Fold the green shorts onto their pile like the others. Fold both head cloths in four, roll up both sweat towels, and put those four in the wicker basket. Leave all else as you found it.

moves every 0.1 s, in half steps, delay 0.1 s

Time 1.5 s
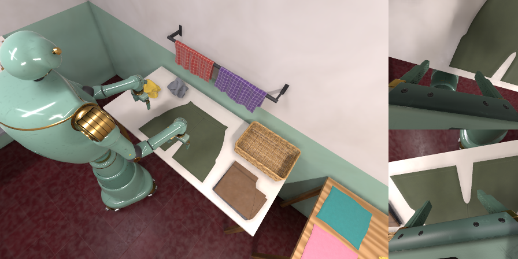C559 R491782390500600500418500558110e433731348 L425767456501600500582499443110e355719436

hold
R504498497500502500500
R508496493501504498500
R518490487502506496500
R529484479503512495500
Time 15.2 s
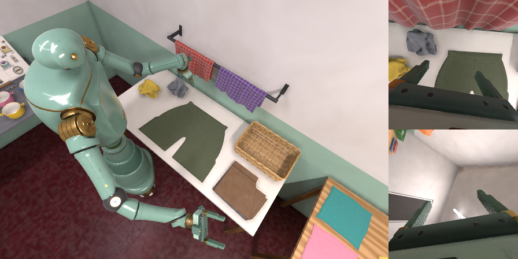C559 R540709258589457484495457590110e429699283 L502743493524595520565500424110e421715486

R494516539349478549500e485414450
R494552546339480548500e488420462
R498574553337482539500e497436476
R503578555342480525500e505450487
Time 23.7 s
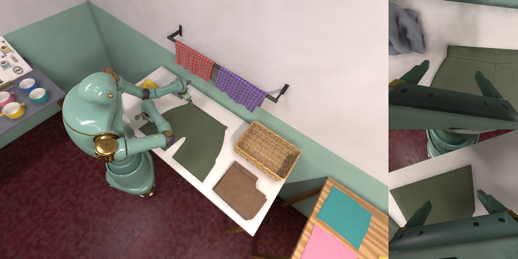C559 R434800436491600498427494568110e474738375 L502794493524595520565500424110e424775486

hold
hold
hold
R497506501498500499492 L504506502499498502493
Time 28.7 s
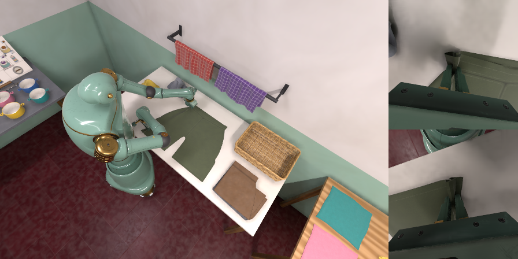C559 R427820438500600500427500568011e468750379 L512819493512598513573500432010e433767485

R505504494500500500494 L504508496499500502495
R505504494498500499495 L503508495500500500495
L502508496
hold
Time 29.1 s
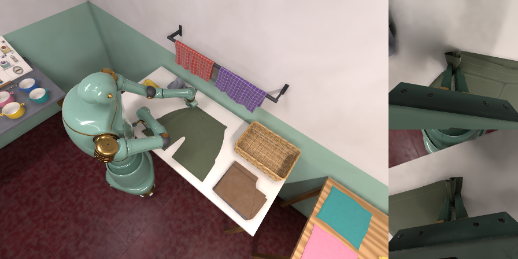C559 R428820437500600500427500568010e468750378 L513819492512598514573501432009e434767485

hold
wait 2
R504500497 L501506498
R506494496499502502500 L502504496
R509484496 L502500496
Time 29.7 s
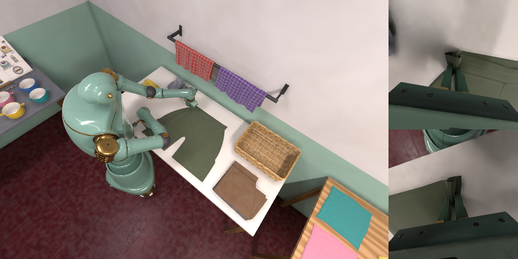C559 R429819436500600500427500568010e468749377 L513819492512598513573501432009e434766484

R513474493499500502500 L502494496
R518466491 L504488497501502498500
R522460488497500501500 L504482496
R524456488 L504480496
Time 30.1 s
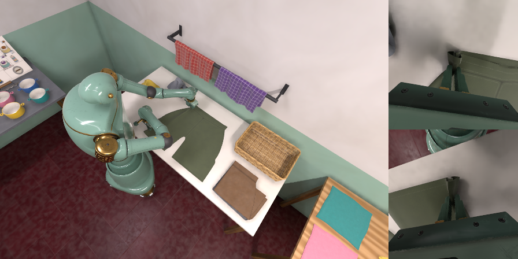C559 R432813435499600499427500568009e471746376 L514817492512598514573500431008e434766484

R526456484497500501500 L504478496501500498500
R524456483496500503500 L504480496
R524456483 L504480496503500499500
R527458482e515474474 L506480496
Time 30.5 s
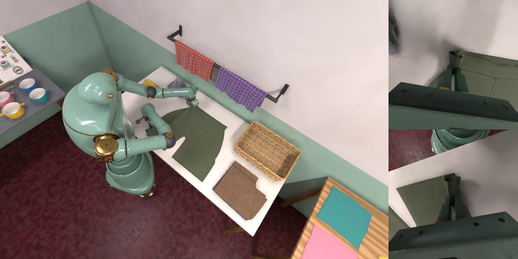C559 R438804431498600498427500568009e476737372 L515812490513598514573500431008e435766484

R528458480 L506480496501500498500
R526460480501498498500 L506480496502500496500
R527460478 L506480496504498497500
R530460477 L507480495504498497500
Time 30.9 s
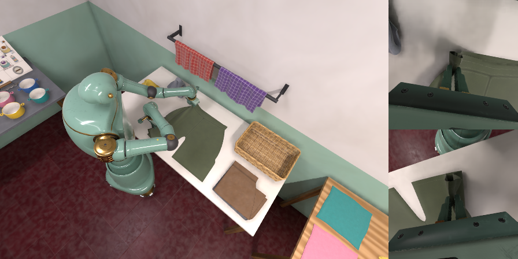C559 R445793426499600498426500568009e480729364 L516808490515598516573500432008e436764483

R530460477500500500500 L508482493504500497500
R530462477501500498500 L507482495504500497500
R531462478 L507480495504498497500
R532466476501498498500 L508480493504498497500e505492503
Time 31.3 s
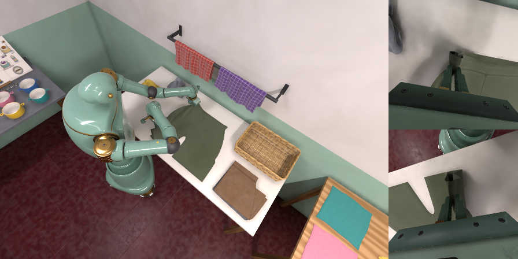C559 R451786422499600499426500567009e482724358 L518804489516597518574501432008e437764482

R531468475 L510482494504500497500e505492503
R533468474501500498500 L509484496502500496500
R533470474501500498500 L510482494502500496500
R532472472504498497500 L510482494504498497500
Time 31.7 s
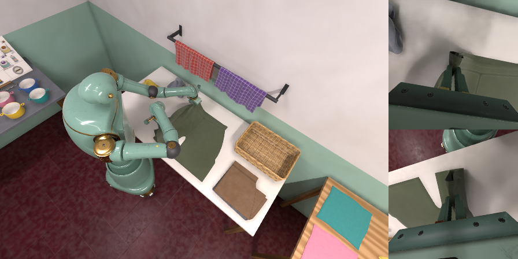C559 R460778416500600500426500567009e483717347 L520800487519596521574500433008e439762481

R533474470504498497500e498494454 L508482493504498497500
R536474469502498496500e498496456 L509484491504500497500
R536476469502498496500 L511484492504500496500
R534478468 L511484492
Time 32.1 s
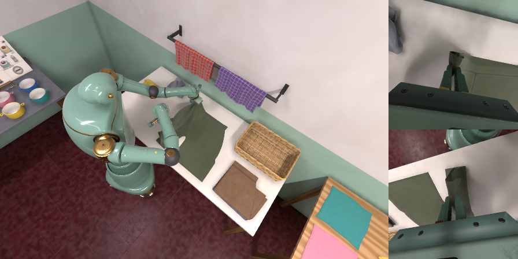C559 R467773410502600503424500565009e483716339 L522797485520595523575501433008e440760480

R534478468501498498500 L511484492502498496500
R530482472502498496500 L508486493504498497500
R522486478 L505490494
R514492485501500498500 L504492497501500498500
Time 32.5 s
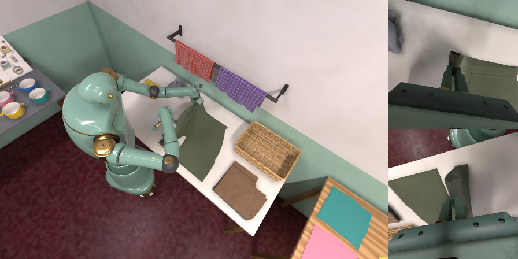C559 R474769403504600504424500564009e481714329 L525794484522594526575501434008e442758478

R509496491 L503494499501500498500
hold
hold
R498498499
